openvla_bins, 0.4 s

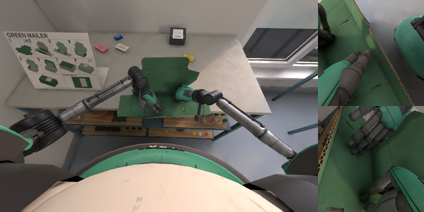R 117 -42 688, -2 10 99, -92 -38 2, 0, tips 15 37 123, 21 47 125, 5 49 123, -13 50 121, -28 53 109. L -85 10 630, -50 47 73, -86 -14 -50, 30, tips 55 -104 74, 27 -143 96, 3 -153 102, -18 -145 97, -39 -121 88. Base. Head 2 60. Camera 1386, 0 -47 -88

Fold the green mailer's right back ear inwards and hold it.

128 129 130 128 128 128 0 128 128 128 128 128 128 128 128 128 128 128 128 128 128 128 129 123 117 128 128 128 54 128 128 128 128 128 128 129 128 129 128 128 128 128 128 128 128 128 128 128 128
